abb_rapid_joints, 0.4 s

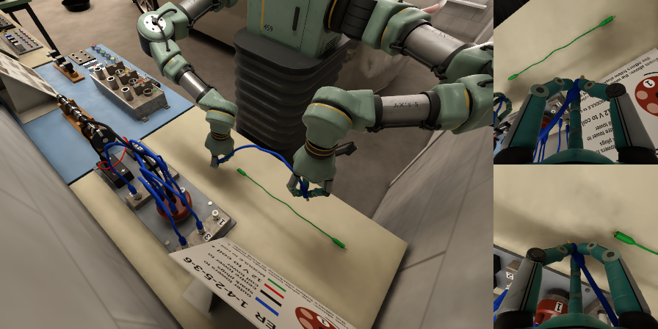R joints 82 2 -116 92 105 -87 37, 423 17 875, 2 -15 -99, 12 98 -15, 11, tips 0 -13 146, 11 6 146, -13 7 145. L joints 100 64 -107 118 118 -100 -3, 423 344 1036, 1 6 -100, -4 100 6, 11, tips 0 13 145, 11 -6 146, -13 -8 146. Torso joints 470. Base. Camera 749 421 1535, -46 -38 -80, -66 75 2
T_ROB_R: MoveAbsJ [82.4,1.9,-115.5,92.1,105.1,-87.2,36.7], vmax, fine, tool0;
T_ROB_R: g_MoveTo 10.7;
T_ROB_R: Set_thumb [0.0,-13.0,145.6];
T_ROB_R: Set_index [10.6,5.5,146.0];
T_ROB_R: Set_middle [-13.3,7.3,145.2];
T_ROB_L: MoveAbsJ [100.0,63.5,-107.1,117.6,118.1,-99.7,-3.2], vmax, fine, tool0;
T_ROB_L: g_MoveTo 10.9;
T_ROB_L: Set_thumb [0.0,13.1,145.1];
T_ROB_L: Set_index [10.6,-6.3,145.8];
T_ROB_L: Set_middle [-12.6,-8.1,145.8];
Set_torso [469.9];
Set_base [0.0,0.0,0.0];

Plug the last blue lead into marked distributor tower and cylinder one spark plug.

T_ROB_R: MoveAbsJ [87.4,5.0,-114.4,99.2,100.3,-83.2,56.0], vmax, fine, tool0;
T_ROB_R: g_MoveTo 0.0;
T_ROB_R: Set_thumb [0.0,2.1,137.6];
T_ROB_R: Set_index [-11.5,-4.5,132.0];
T_ROB_R: Set_middle [6.7,-2.8,134.1];
T_ROB_L: MoveAbsJ [96.7,63.3,-105.5,117.6,112.5,-91.0,5.7], vmax, fine, tool0;
T_ROB_L: g_MoveTo 0.0;
T_ROB_L: Set_thumb [-1.0,-3.6,135.4];
T_ROB_L: Set_index [-14.0,3.7,129.3];
T_ROB_L: Set_middle [13.2,6.1,127.5];
